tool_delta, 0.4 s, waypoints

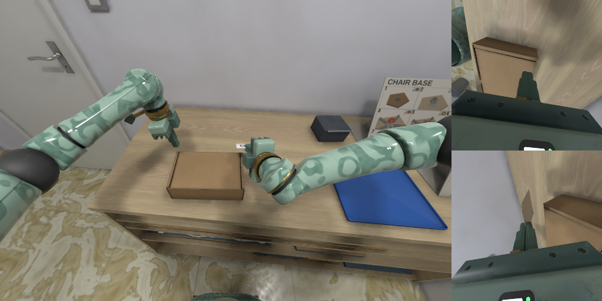R 73 390 362, -20 46 86, -1 88 -47, 0. L -174 416 409, 15 99 0, 3 -1 100, 0. Base. Head 0 48. Camera 564, 0 74 67, 100 0 0

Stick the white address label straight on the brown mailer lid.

R364530502499501501500 L391501522500517500500 B500500500
